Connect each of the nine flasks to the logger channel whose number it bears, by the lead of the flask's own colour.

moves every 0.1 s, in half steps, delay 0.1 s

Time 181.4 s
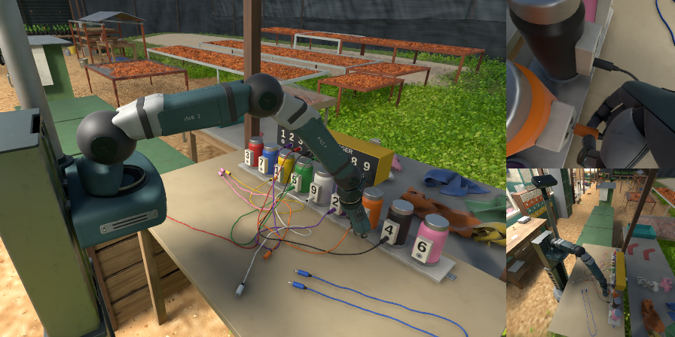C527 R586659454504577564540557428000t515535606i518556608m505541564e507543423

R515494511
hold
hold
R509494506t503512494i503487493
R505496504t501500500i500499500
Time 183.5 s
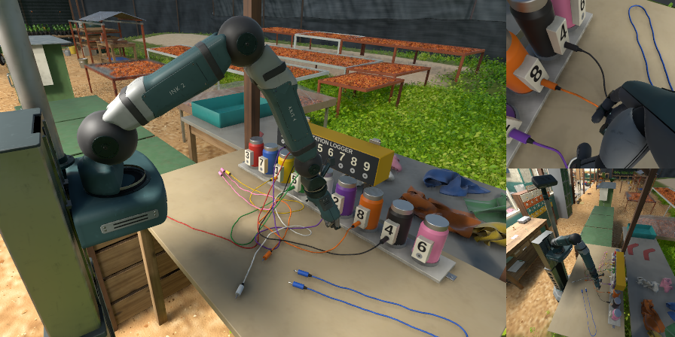C527 R553643450503577564554553434021t517522606i517572608m506544574e492510422

R380476524499474491500
R383480539499470491500
R394486561499464488500
R402492579498458487500
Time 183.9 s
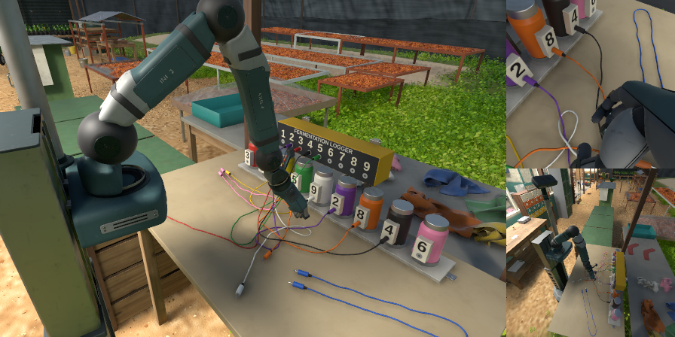C527 R528638456497578563570547446021t517522606i517572608m506544574e482501427

R408498592498454487500
R414500600500454486500
R416502603502452486500
R418502605502452486500
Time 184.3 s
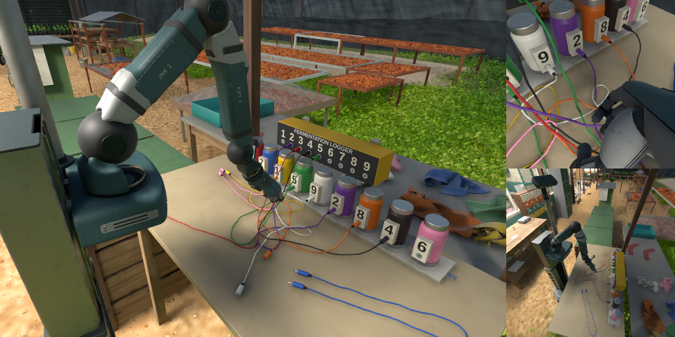C527 R511638472485579560587539470021t517522606i517572608m506544574e477501436

R416500606502454486500
R416500606504454485500
R419502607504454485500
R423506609504456485500
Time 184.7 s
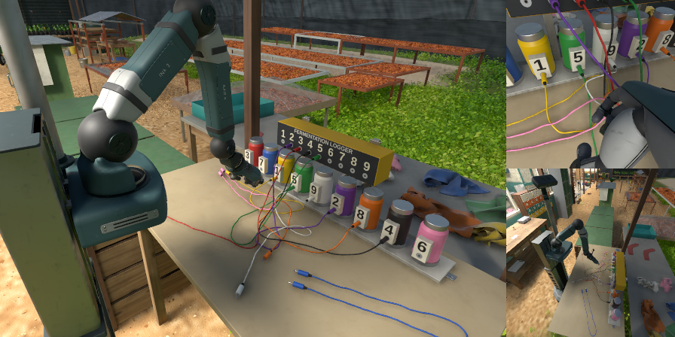C527 R493638493475581553596528503021t517522606i517572608m506544574e468503448

R431514613507460485500
R441522618507464485500
R456530622507468485500
R470536624506472488500
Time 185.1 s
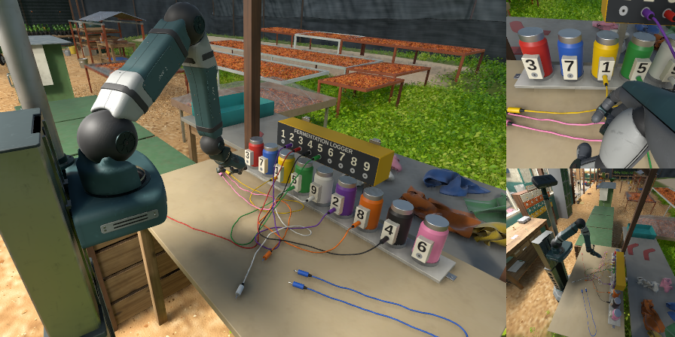C527 R477642519468583547592515536021t517522606i517572608m506544574e458512464

R479542623506476488500
R481544619506478488500
R486544608507482490500
R488542594507486490500
